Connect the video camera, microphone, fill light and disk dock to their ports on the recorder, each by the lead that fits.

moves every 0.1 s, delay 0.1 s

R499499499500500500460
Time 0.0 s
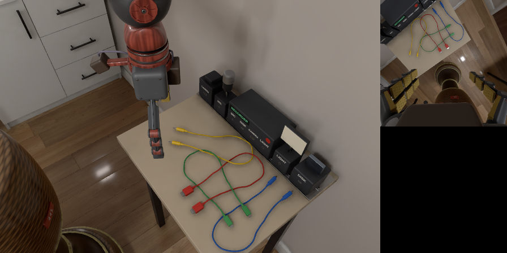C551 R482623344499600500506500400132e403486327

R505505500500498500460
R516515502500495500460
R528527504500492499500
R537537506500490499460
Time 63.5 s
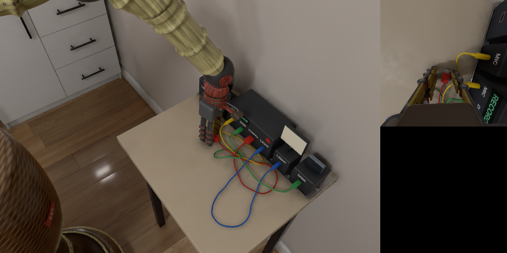C551 R513704400497600502564500577040e456552366

R488498489
R489498488
R496498488
R504498488
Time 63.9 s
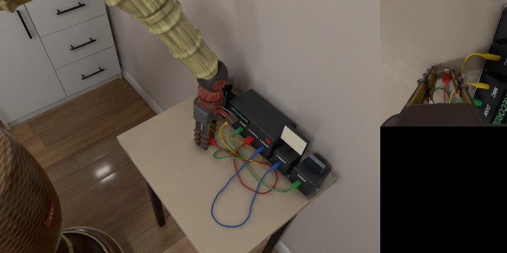C551 R508704395497600502564500577040e455549364

R508498489
R508499491
R505498495
hold
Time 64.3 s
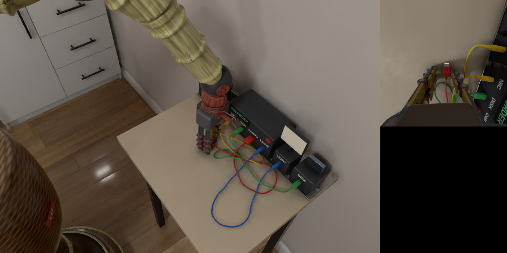C551 R512704391497600502564500577040e457550362

hold
hold
R500499499498500497460
R501500499496501495500
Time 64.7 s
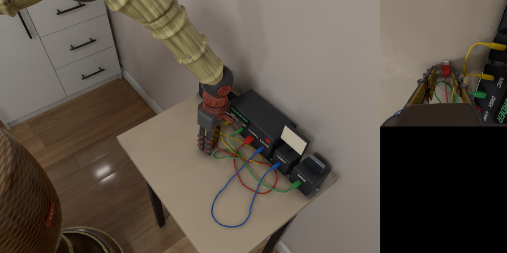C551 R512704391498600502564500576040e456550363

R500500499497501496500
Re505503507
R500500500500500499500
hold
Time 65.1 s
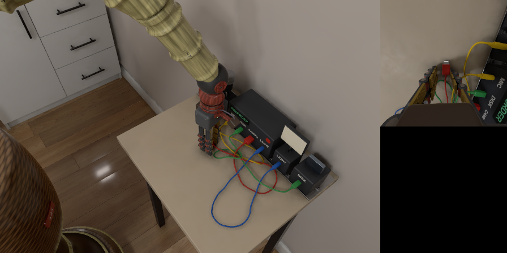C551 R512704391502600498565500576027e456549364

R500499500
hold
hold
hold
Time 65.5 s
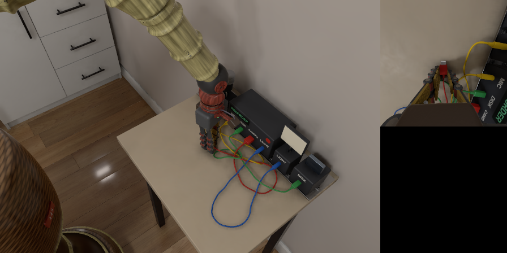C551 R513705391502600498565500576020e456549364

R498487502500504500500
R495475507501510500500
R491468514501520500500
R486470520502528502500
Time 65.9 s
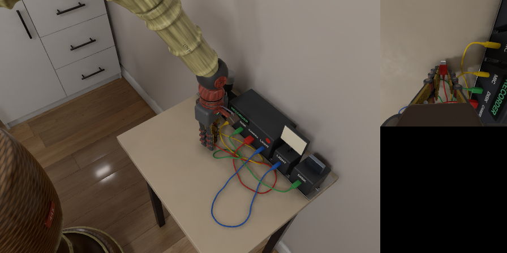C551 R512698394502600498573500568020e452543365

R485477524502532502500
R486487525502534502500
R486495525503534501500
R486497525503534500500
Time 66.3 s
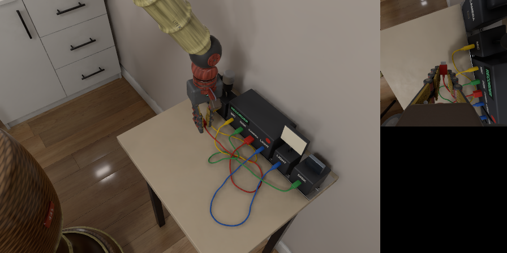C551 R505691404500600500597500526020e448539370

R485497524503534500500
R485497524503534500500
R485498524503534500500
R486499524503534500500
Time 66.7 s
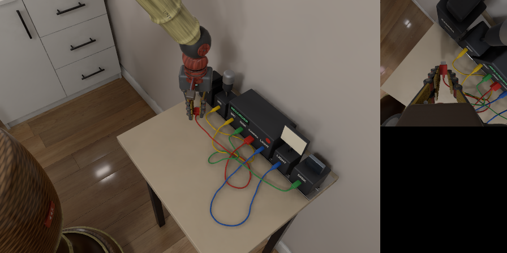C551 R499690416501600503597499475020e443538375

R486500525503534500500
R487501525503533499500
R493508524502529499500
R500514523502523499500
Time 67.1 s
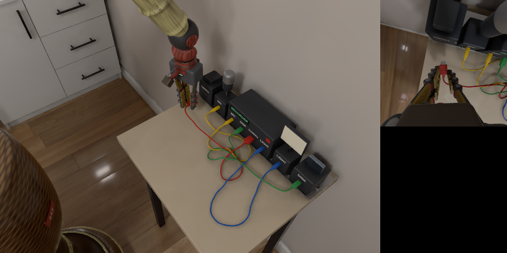C551 R494692427505600505573500431020e440541381

R509513520501513499500
R514507515501505500500
R513501508
R508498504
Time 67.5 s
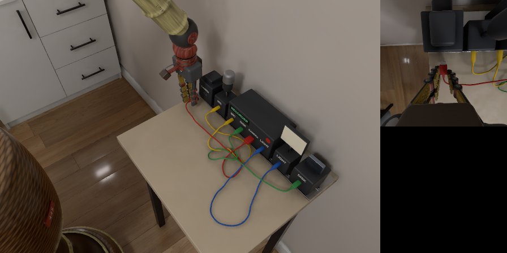C551 R498697435506600505560500420020e442548385

hold
R499498500500500499500
hold
hold
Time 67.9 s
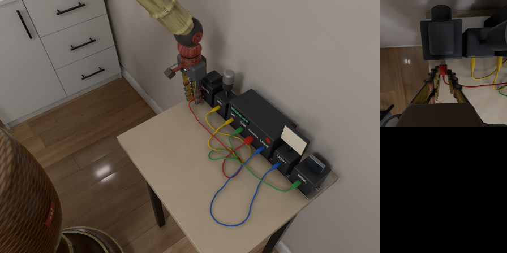C551 R500697436506600505560500420020e442549385

R502498501500501500500
R505498502
R505497503
R505497503
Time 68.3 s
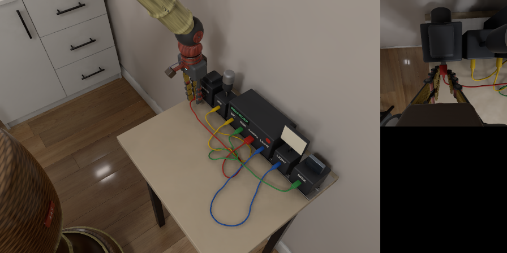C551 R501697437506600505559500419020e443550386

R505497503
R505496504
R505496504501501498500
hold
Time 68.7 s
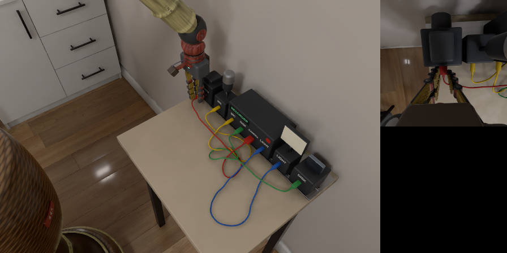C551 R502697438506600504559500419020e443551386

hold
R507495504
R509494506
R511494507502500498500
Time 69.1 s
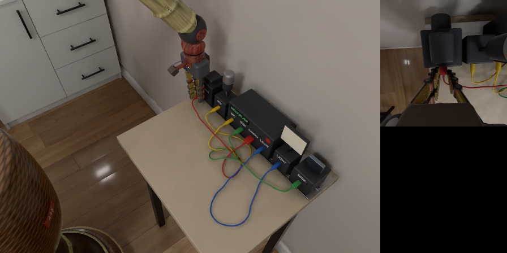C551 R503697439506600504559500419020e444552387

R511493508
R512492508
R511493508
R505496503502501497500
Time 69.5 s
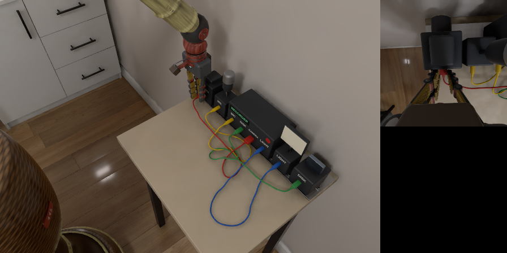C551 R503697439505600504559500420020e444553387

R498498499501501498500
R497499498
hold
hold
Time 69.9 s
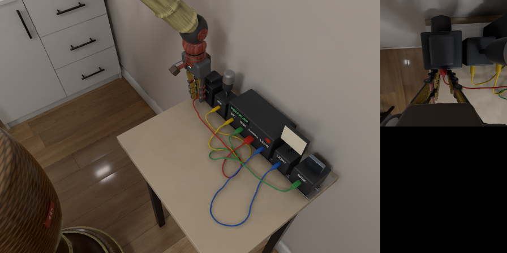C551 R503697439506600505559500419020e444552386

R498498498500500500512
hold
hold
hold
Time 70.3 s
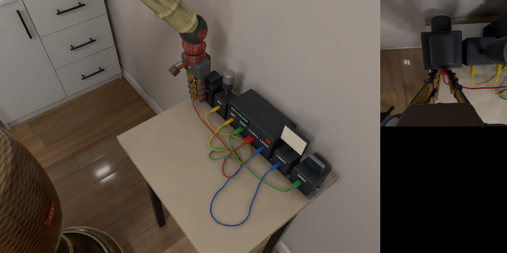C551 R503697439506600505559500419021e443551386

R499498499
R499496499
R494486495
R487475490500500501540
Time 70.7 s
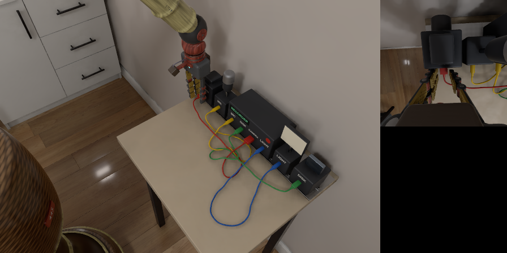C551 R502696438506600504559500419032e443549386

R477465484499500502540
R468463477498500503540
R465462475498500503540
R466464476497500503536
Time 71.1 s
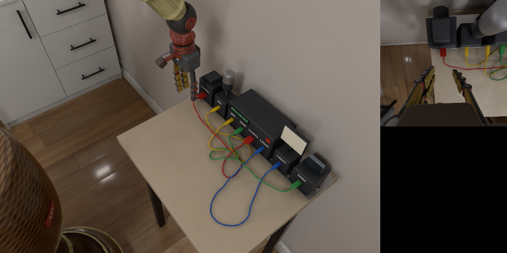C551 R490680429504600503559500419059e435532380

R472470480497500503500
R479478485498500503500
R489487492
hold
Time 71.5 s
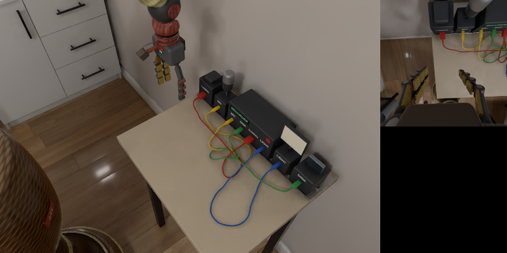C551 R481671423501600501559500419086e429522375

hold
hold
hold
hold
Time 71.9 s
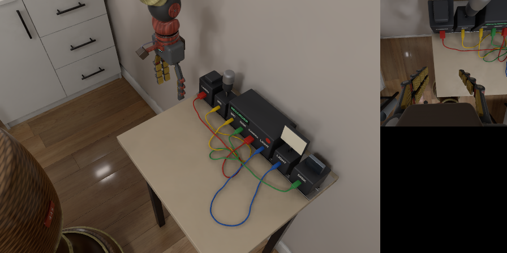C551 R482671423500600500559500419086e429522375

hold
hold
hold
hold
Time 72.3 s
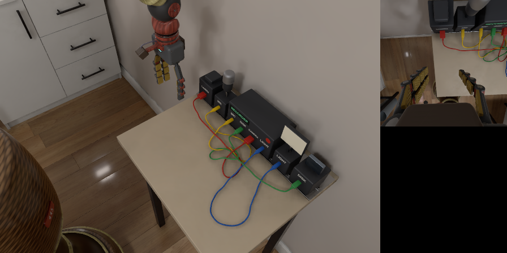C551 R482671423500600500559500419086e429522375

hold
hold
hold
hold
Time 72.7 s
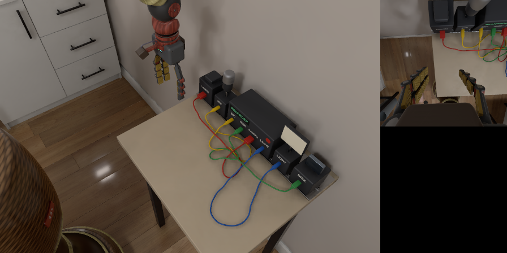C551 R482671423500600500559500419086e429522375

hold
hold
hold
hold
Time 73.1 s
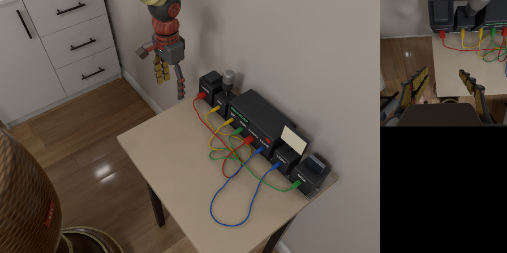C551 R482671423500600500559500419086e429522375

done
